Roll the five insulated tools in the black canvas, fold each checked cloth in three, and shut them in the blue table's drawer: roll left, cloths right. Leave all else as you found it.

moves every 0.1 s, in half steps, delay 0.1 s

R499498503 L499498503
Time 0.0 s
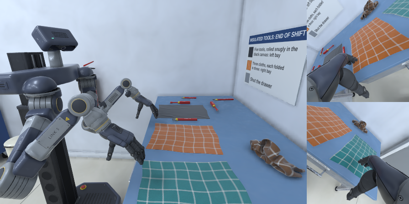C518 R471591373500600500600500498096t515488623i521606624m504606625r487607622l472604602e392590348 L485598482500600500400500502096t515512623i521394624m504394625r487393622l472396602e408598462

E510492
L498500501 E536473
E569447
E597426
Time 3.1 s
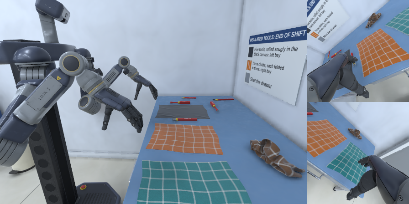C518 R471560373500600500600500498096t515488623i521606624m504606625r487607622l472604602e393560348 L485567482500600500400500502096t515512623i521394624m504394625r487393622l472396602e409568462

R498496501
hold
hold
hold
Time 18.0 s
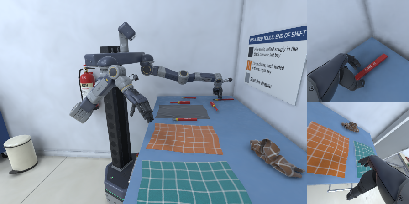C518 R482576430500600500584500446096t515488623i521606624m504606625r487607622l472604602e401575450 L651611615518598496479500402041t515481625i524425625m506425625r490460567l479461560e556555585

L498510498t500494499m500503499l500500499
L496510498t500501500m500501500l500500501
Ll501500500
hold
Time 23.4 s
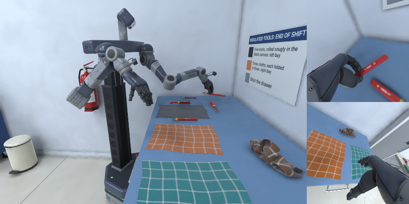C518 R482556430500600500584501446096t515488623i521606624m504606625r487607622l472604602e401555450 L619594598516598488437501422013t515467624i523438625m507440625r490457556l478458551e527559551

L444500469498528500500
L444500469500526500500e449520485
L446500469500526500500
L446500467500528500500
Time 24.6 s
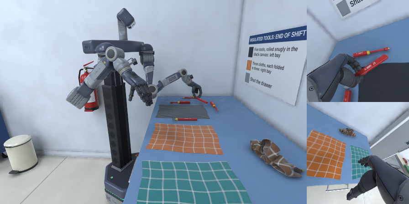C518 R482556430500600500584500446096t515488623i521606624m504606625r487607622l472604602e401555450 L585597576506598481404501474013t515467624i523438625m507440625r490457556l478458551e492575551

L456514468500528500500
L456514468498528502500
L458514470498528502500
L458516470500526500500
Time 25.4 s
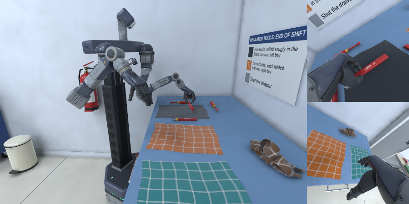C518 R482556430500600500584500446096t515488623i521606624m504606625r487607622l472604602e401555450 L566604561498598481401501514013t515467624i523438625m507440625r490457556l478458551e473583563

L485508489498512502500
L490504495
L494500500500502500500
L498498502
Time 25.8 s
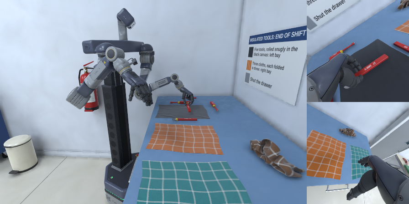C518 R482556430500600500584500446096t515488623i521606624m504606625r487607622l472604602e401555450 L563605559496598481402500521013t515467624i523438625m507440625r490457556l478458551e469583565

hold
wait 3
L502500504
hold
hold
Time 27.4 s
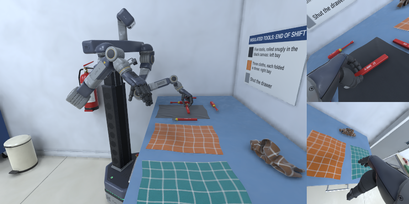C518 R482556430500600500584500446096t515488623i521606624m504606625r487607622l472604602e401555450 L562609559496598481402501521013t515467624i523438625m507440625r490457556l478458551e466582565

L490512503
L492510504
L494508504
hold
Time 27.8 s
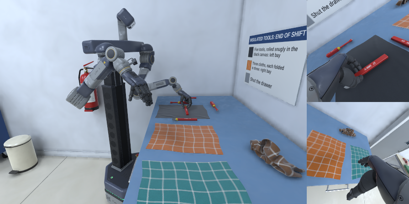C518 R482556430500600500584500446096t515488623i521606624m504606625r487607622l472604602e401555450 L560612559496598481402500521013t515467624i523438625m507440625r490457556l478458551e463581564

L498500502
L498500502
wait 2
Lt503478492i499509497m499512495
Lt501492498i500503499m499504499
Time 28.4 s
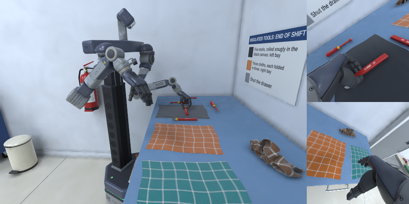C518 R482556430500600500584500446096t515488623i521606624m504606625r487607622l472604602e401555450 L559613559496598481402500521013t516467624i523438625m507440625r490457556l478458551e462580563

Lt500501500i500499500m500499500
Lt500502500i500498500m500498500
Lt500503500i500497500m500497500
Lt500503500i500496500m500496500
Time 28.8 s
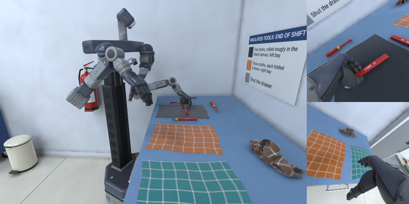C518 R482556430500600500584500446096t515488623i521606624m504606625r487607622l472604602e401555450 L559613559496598481402500521018t516470624i524436625m507438625r490457556l478458551e462580563

Lt500506500i500496500m500494500r500502504l501502503
Li500498500r500501503l500501503
Lr500502506l500501504
Lr500500504l500501502
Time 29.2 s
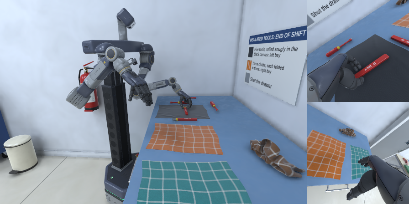C518 R482556430500600500584500446096t515488623i521606624m504606625r487607622l472604602e401555450 L559612559496598481402500521028t515475624i524431625m507432625r490458559l478459553e462580564

Li500499500r500500504l500500502
Lr500500502l501501504
Lr500500502
L500500502r500500502
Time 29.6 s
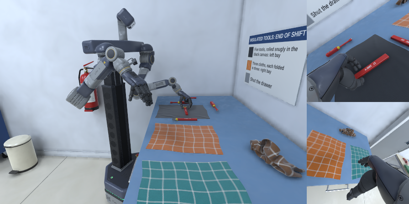C518 R482556430500600500584500446096t515488623i521606624m504606625r487607622l472604602e401555450 L559612559496598481402500521030t515476624i524431625m507431626r490459564l478460557e462580563

hold
Lt500501500i500499500m500499500r500501501
L500492502
L498480502t500503500i500497500m500497500
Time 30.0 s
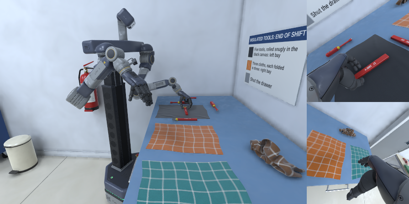C518 R482556430500600500584500446096t515488623i521606624m504606625r487607622l472604602e401555450 L559612559496598481402500521031t515476624i524430625m507431626r490459566l479461559e462580564

L498468504i500498500
L500460504500498500500t500504500i500496500m499496500
L506456502504488500500
L512454499508474500500t500504500i500497500m500496500
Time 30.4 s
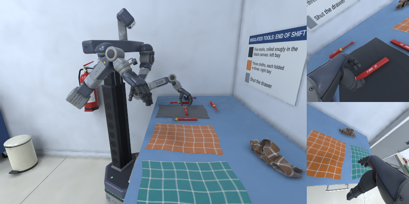C518 R482556430500600500584500446096t515488623i521606624m504606625r487607622l472604602e401555450 L559605559497598482402500519038t515480624i524426625m506427626r490460566l479461559e464581563

L522452497510468501500t500503500i500497500m500497500
L532456498510468501500t500504500i500497500m500496500
L536466498510472501500i500497500
L536474498508478498500t500503500m500498500
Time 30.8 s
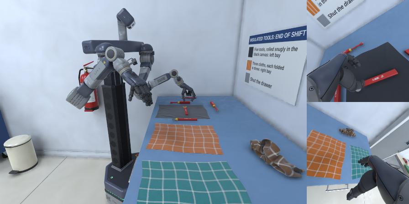C518 R482556430500600500584500446096t515488623i521606624m504606625r487607622l472604602e401555450 L565595558499599489400499496047t515484624i524423625m506422626r490460566l479461559e469577556

L530482500506484498500
L520488501502488498500t500501500
hold
L502498502
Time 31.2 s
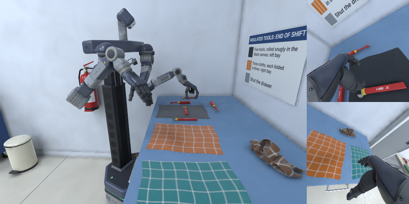C518 R482556430500600500584500446096t515488623i521606624m504606625r487607622l472604602e401555450 L571592558501600492401500485050t515486624i524421625m506421626r490460566l479461559e475574549

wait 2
B500500501
B499500508
B496499522
B493499537
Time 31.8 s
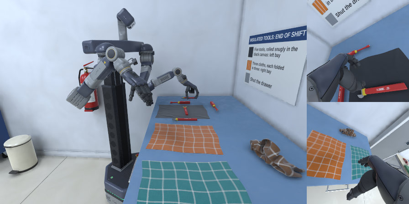C518 R483556431500600500585500447096t515488623i521606624m504606625r487607622l472604602e402555450 L571592559502600492401500484050t515486624i524421625m506421626r490460566l479461559e475573549

L498498506500500500500 B491498550
B490498560
L500500502 B489497567
B488497570
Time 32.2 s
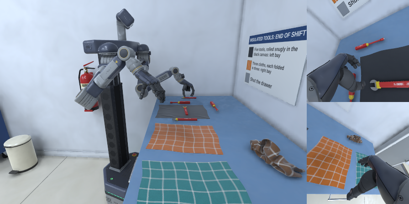C518 R498556440500600500592500460096t515488623i521606624m504606625r487607622l472604602e416555447 L567592580503600493405500470050t515486624i524421625m506421626r490460566l479461559e473573556

B488498569
L497498501500500500500 B489498564
B490498556
L499500502 B492498545
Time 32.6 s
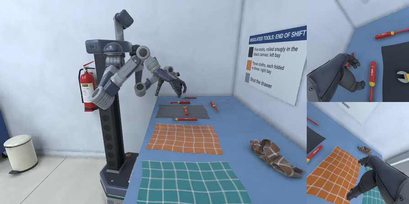C518 R518556456500600500598500480096t515488623i521606624m504606625r487607622l472604602e435555446 L556592607504600494413500451050t515486624i524421625m506421626r490460566l479461559e469573565

B495499532
B498499516
L499500502
hold
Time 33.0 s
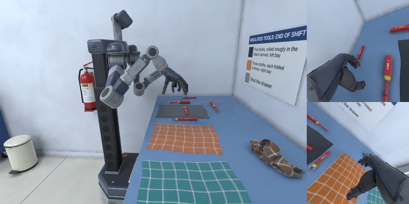C518 R526556466500600500599500490096t515488623i521606624m504606625r487607622l472604602e445555447 L548592620505600494418500442050t515486624i524421625m506421626r490460566l479461559e467573568

hold
hold
hold
hold
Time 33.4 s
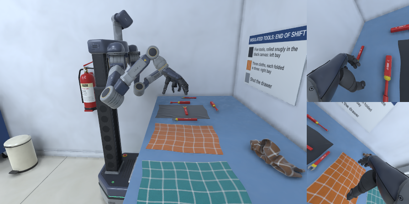C518 R526556465500600500599500490096t515488623i521606624m504606625r487607622l472604602e445555447 L549592619504600494418500442050t515486624i524421625m506421626r490460566l479461559e467573568

hold
E497501
E479504
E449510
E419515
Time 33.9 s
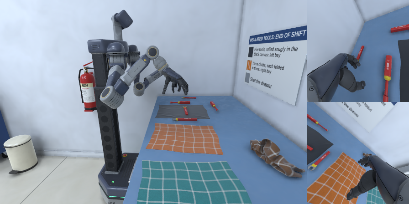C518 R526556465500600500599500490096t515488623i521606624m504606625r487607622l472604602e445555447 L549592619504600494418500442050t515486624i524421625m506421626r490460566l479461559e467573568

E403519
E408518
E433513
hold
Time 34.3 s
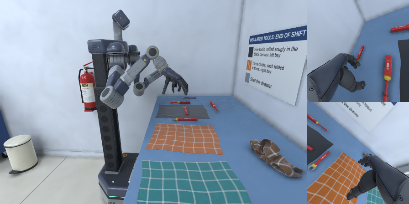C518 R526556465500600500599500490096t515488623i521606624m504606625r487607622l472604602e445555447 L549592619504600494418500442050t515486624i524421625m506421626r490460566l479461559e467573568

hold
hold
hold
hold
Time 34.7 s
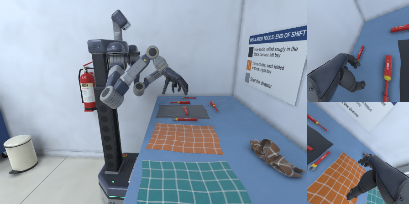C518 R526556465500600500599500490096t515488623i521606624m504606625r487607622l472604602e445555447 L549592619504600494418500442050t515486624i524421625m506421626r490460566l479461559e467573568

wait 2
L502500496500496500500
L504500490500490500500
L508500480500484502500
L514502474500480502500
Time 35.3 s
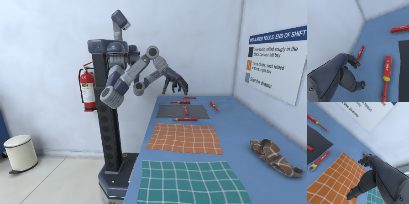C518 R526556465500600500599500490096t515488623i521606624m504606625r487607622l472604602e445555447 L549592618505600494420500439050t515486624i524421625m506421626r490460566l479461559e466573567

L516506468502474502500
L518510464502468502500
L518510466502466502500
L516512468502468502500t500499500
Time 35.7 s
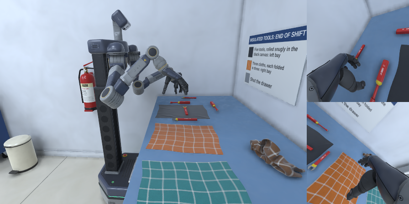C518 R526556465500600500599500490096t515488623i521606624m504606625r487607622l472604602e445555447 L553593611504600496434499425050t515486624i524421625m506421626r490460566l479461559e466569563

L514516470500468502500
L514518474500466502500
L512518478502466502500
L510518482502468502500
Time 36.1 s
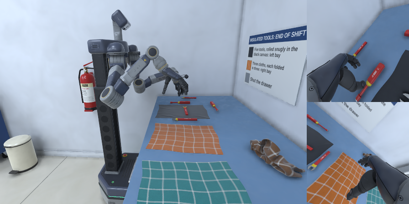C518 R526556465500600500599500490096t515488623i521606624m504606625r487607622l472604602e445555447 L557597604503600498455499411049t515485624i524421625m506421626r490460566l479461559e469565560

L508520484500468502500e530478492
L506522488500468502500t500499500m500501499
L504522492500472502500i500501500
L504522496500476502500i500500501
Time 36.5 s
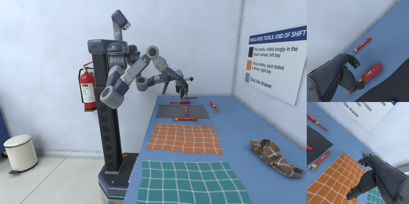C518 R526556465500600500599500490096t515488623i521606624m504606625r487607622l472604602e445555447 L559601600501600500478500402049t515485624i524421625m506421625r490460566l479461559e475561559

L502526498500486502500t500495500i500502500m500502500r500500499
L500530498t500498500m500501501r500500501
L498532500t500495499i500503499m500502500r500500499
L498528502t499500500i500501500m501500500r500500501
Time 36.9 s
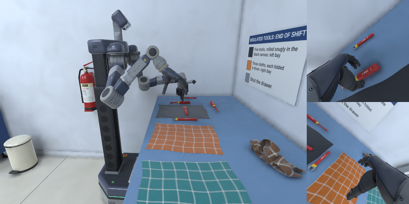C518 R526556465500600500599500490096t515488623i521606624m504606625r487607622l472604602e445555447 L560607599500600500489500401044t515482624i524423625m506423625r490460566l479461559e478561560

L500520502t500502500m501500500
L500512502
L498506502m499500500
Lm499500500
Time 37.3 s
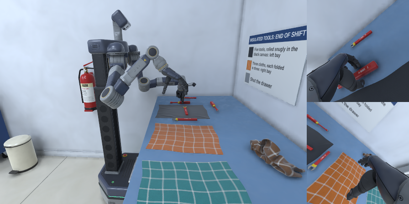C518 R526556465500600500599500490096t515488623i521606624m504606625r487607622l472604602e445555447 L560612599500600500489500401044t515482624i524424625m507423625r490460566l479461559e478563562

hold
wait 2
Lt500496500i500504500m500504500
Lt500495500i500505500m500505500
Li500505500m500505500
